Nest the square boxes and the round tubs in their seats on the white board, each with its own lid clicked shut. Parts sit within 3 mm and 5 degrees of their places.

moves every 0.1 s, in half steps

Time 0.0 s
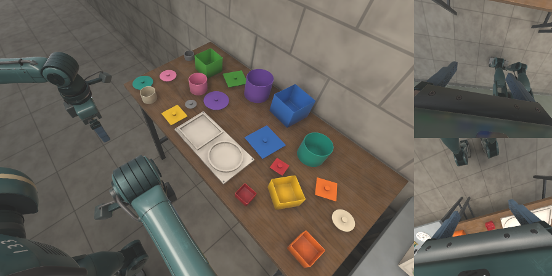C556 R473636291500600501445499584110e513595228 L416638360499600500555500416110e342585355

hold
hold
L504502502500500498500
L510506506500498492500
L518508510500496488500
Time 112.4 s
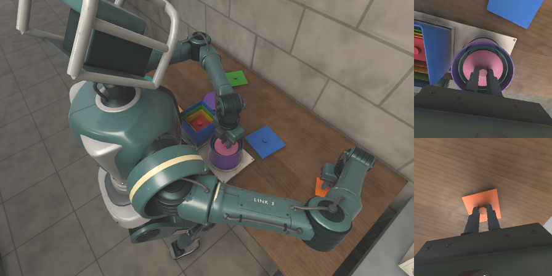C556 R610699332501600500593499464017e559619282 L517677367500600500562500421018e493621438

L500508500
L500506500
L500504500500500500510
L500504500500500500507
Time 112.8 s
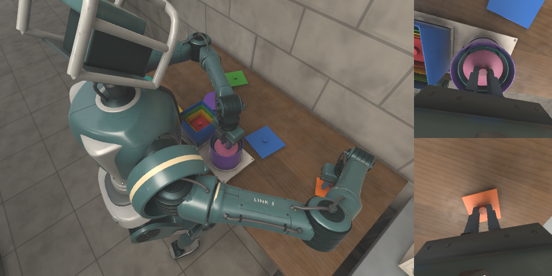C556 R610699332501600500593499464017e559619282 L517679367500600500562500421024e493622438

hold
L500504500
L500504500
L500510500
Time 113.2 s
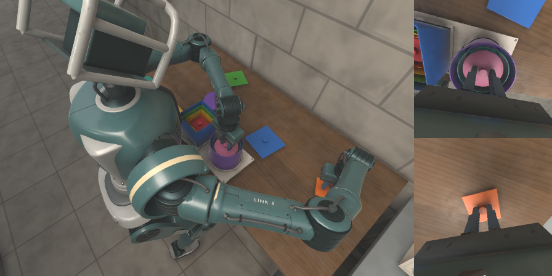C556 R610699332501600500593499464017e559619282 L517680367500600500562500421024e493622438

L500518502
L500524502
R500502500 L498530504
L498530502
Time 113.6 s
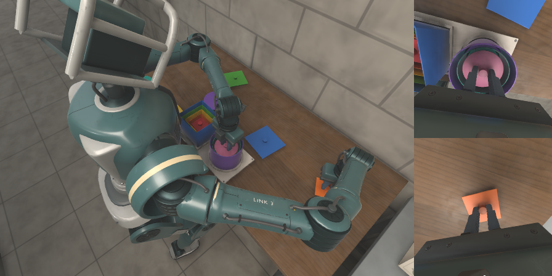C556 R610698332501600501593499464017e559619282 L517680367501600500562499421025e493623439

hold
hold
hold
R502488500 L500514502
R500472502 L500498500
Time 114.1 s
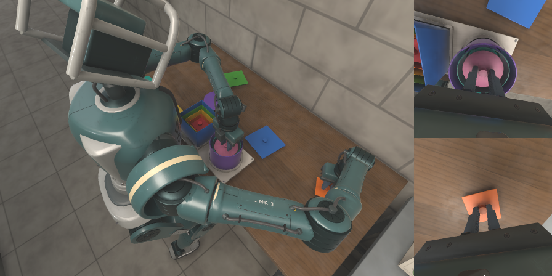C556 R610697332501600500593499464017e559619282 L517680367500600500562500421025e493623438

R490448508500502500500 L500484500
R472432517500504500500 L500466500
R447430531500508500500 L498438504500498498500
R427442542500510502500e494460486 L494418512500496500513
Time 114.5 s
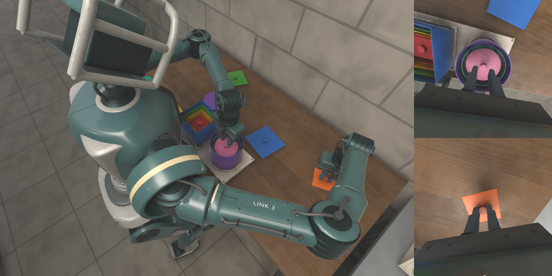C556 R602684337501600501592499460017e558613278 L517671368500600500562500422025e493619439

R413454550500510502500e496468492 L489418532500494500500
R409464551500512502500e498474500 L480434555500490500500
R409472551500512502500e500480506 L472462579500484500500
R406474553500512502500e504486518 L463484597500480500500
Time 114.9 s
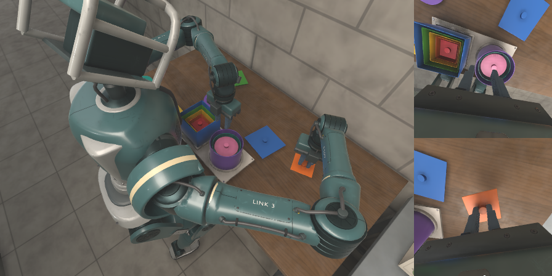C556 R583676348501600501588500453017e557607278 L512659381501600500569499428038e487612448

R404474555500512500500e505488526 L457504603500480502500
R404476553500514500500e505482530 L453516603500480502500
R407476551500514500500 L449522601500478500500
R406476553500512502500 L447522601502478500500
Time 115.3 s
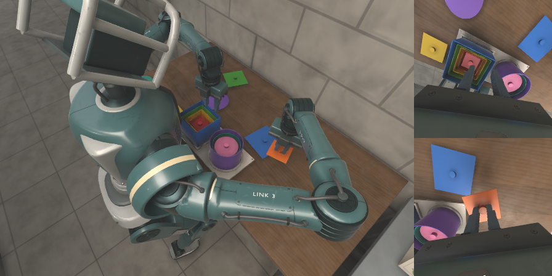C556 R563671359501600501583499445017e558603284 L502662402501600499580499440038e467614465

R406474555500512502500 L443522598502480502500
R406474553500514500500 L441522596500480502500
R406474553500514500500 L437522592500478500500
R406474553500512502500 L433522590502478500500
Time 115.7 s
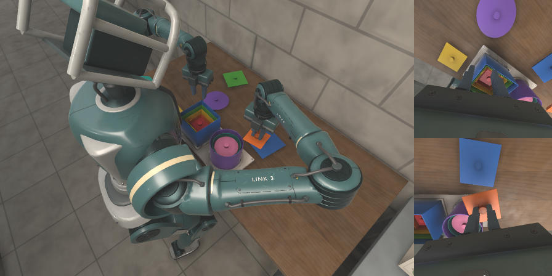C556 R542666371501600500578500437017e559600297 L490667423500600499588499453038e440617475

R406474553500512502500e492472574 L432522588502478500500
R407474551500512500500 L428522588500478502500
R406474553500512500500 L424520584500478502500
R406474555502512500500 L422522582500480500500
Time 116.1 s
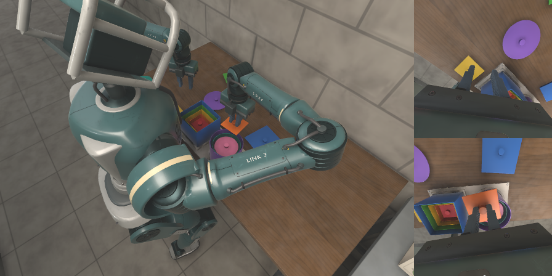C556 R523660383501600500572500431017e557594314 L474671441500600499594500467038e410617475

R406476553502514500500 L420522578502480500500
R406478553500514500500 L414522576502478500500
R406488553500512502500 L412520572500478500500
R411504552500512502500 L412520570500478500500e404482435
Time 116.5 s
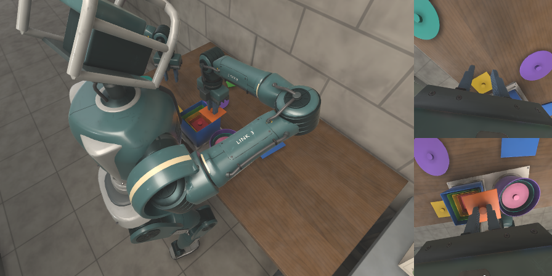C556 R502657394500600500565500424017e549590332 L456676457500600499598500482038e384612464

R425528544502510500500 L408522565500478502500e418486434
R443548532502508500500 L406522563500478500500e430486432
R463564519 L404522559502480500500e438482432
R482570509 L404520555502480500500e446484434
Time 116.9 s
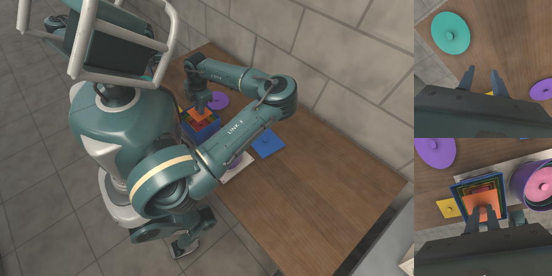C556 R492667400500600501561501421017e542594346 L437680470501600500600499497038e368609449

R494556504 L402522553500478502500e460486445
R500536502 L403526549500478502500e467490451
R502520500 L413530540500482500500
R500510500 L431530530502486500500
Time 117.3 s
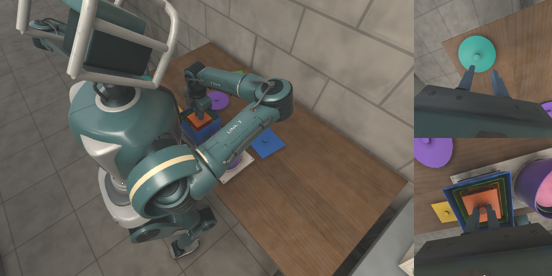C556 R491675401500600501561501421017e541598348 L418686480500600500599500512038e361607439

R500504500 L462528517
L488524506
L500516500500500500500
L500510500
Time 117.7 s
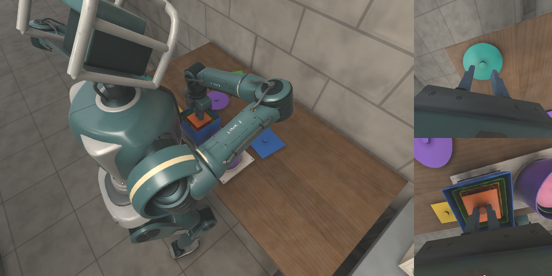C556 R491675401500600501561501421017e541598348 L414690481500600500599500514038e360606438

hold
hold
hold
R500510498 L500510500
R500520498500502500500 L500520500
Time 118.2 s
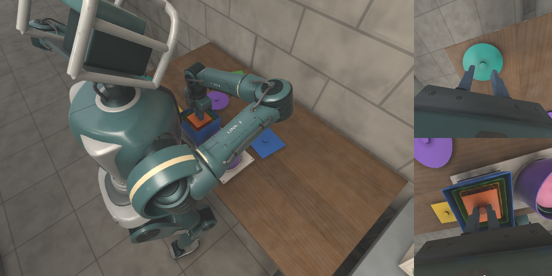C556 R491676400500600501561501421017e541599348 L414692481500600500599500514038e360606438

R498524498 L500530500
R500520500 L500534500
R500512500 L500530500e508510512
R500506500 L500520500500500500475e506510508
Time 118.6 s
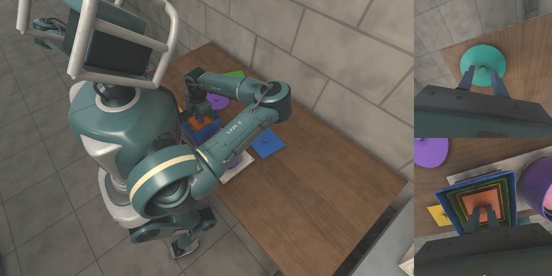C556 R491680400500600501561501420017e541601349 L414698481500600500599500514038e362607441

R500504500e498498502 L500510500
Re498496502 L500504500
hold
hold
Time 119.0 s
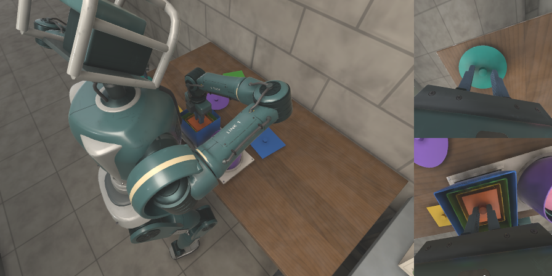C556 R491680400500600501561501421017e541601349 L414700481500600500599500514032e362607441

L500500500
hold
hold
hold
R500502500 L500500500500500500494
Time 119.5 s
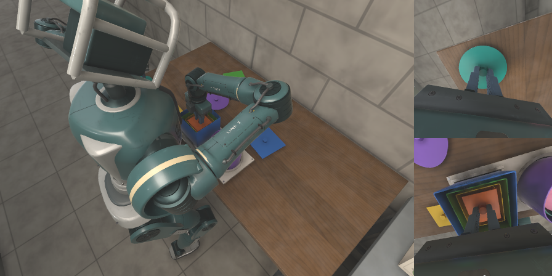C556 R491680400500600501561501421017e541601349 L414700481500600500599500514018e362607441

R500504500
R500506500
R500506500
R500506500
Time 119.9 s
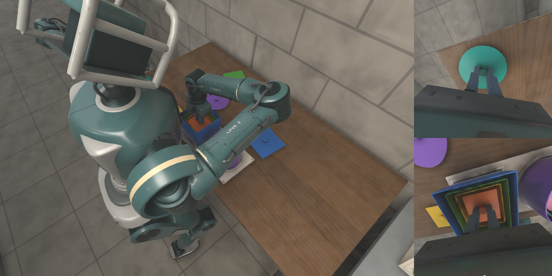C556 R491681400500600501561501421017e541601349 L414700481500600500599500514018e362607441

R500504502500500500510
R500504502500500500507
R500504500
R500504500
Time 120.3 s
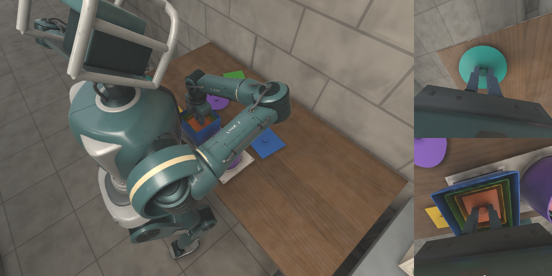C556 R491682400500600501561501421024e541602349 L414700481500600500599500514018e362607441

R500504500
R500510500
R500518498
R502524498
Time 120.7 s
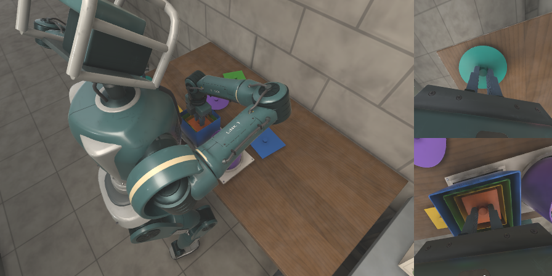C556 R491683400500600501561501421024e541602349 L414699481500600500599500514018e362607441

R502530496
R502530496
hold
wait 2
R500514498 L502486502
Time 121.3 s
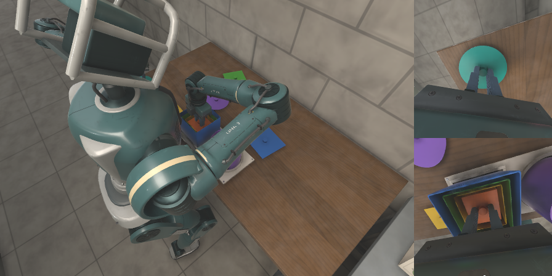C556 R491683400500600502561501421024e541603349 L414700481500600500599500514018e362607441

R500498500 L502468500e492502486
R500484500 L510440496e489498480
R500466500 L522418491500504500500e491490482
R502436498 L545414479500510500500e498492496
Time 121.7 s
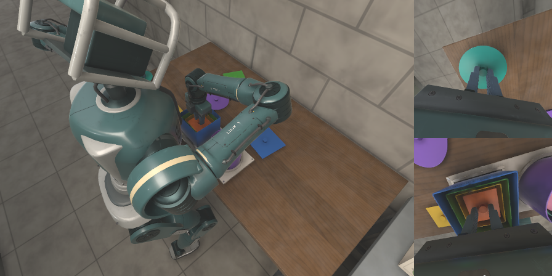C556 R491680400500600501561501420024e541601349 L417688481500600500599500513018e360607438

R508414494500500500513 L565426470500514500500e512500516
R522410483 L583444460500518500500e521504535
R541422467 L593462453498520500500e535512553
R561442450 L598476447498520500500e544516563
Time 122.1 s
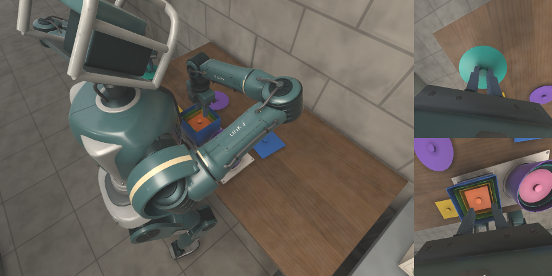C556 R496662397500600501561501421037e544591341 L433675472500600500600500501018e364608444

R576462436 L598484445500520500500e558514570
R584484428 L596486441500522500500e568520572
R588496428 L594486437500522500500
R588504428498500500500 L592484435500522500500
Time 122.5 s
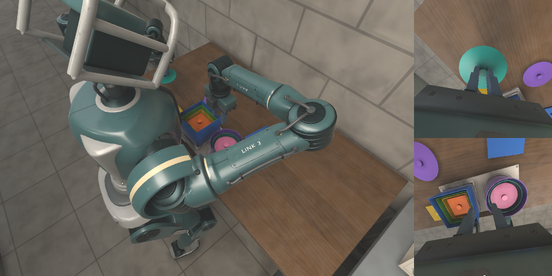C556 R513657382500600502561501420037e554590319 L453672460500600501599500485018e378611459

R588506426 L588486430498522500500
R588506426 L586486426498520498500
R586506426 L584486424500520498500
R586506428e501516396 L582486422500522500500
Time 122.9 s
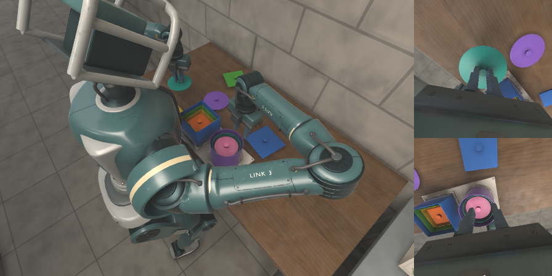C556 R532658367500600501561501421037e558594296 L471669444500600500595500470018e401616472

R586506428e493514404 L578486420500522500500
R588504428498500500500e487514408 L576486416500522500500
R588506428 L572486414498520500500e640504504
R588506428 L569486410498520500500e638498492
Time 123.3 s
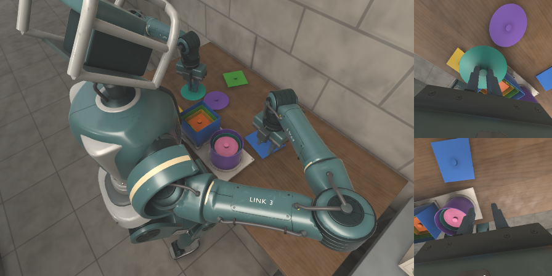C556 R550659351500600500561500421037e555597276 L487666426499600500590501455018e432618476

R586506428500500500500 L567486410500522498500
R584504430 L563486406500522498500
R578504436 L559484404498522500500
R557504452 L555484403498522500500
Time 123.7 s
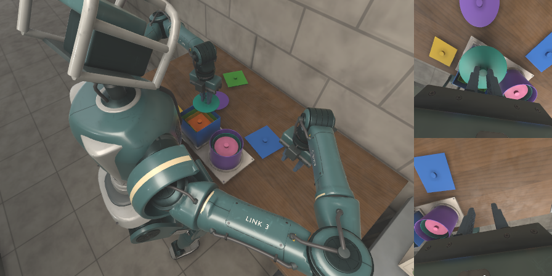C556 R568660336500600501561501421037e551602263 L500663407499600500581501442018e460617469

R537502469 L553486401500522498500
R518500487 L551486397500522498500
R506500496 L547488397498520500500
L543496395498520500500
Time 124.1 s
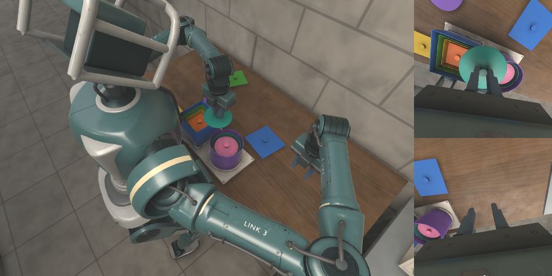C556 R573660332500600500561500421037e549603260 L511660385500600500571500430018e482616454

L537506401500520498500
L528520419500518498500
L520532445498512500500
L509534474498506500500
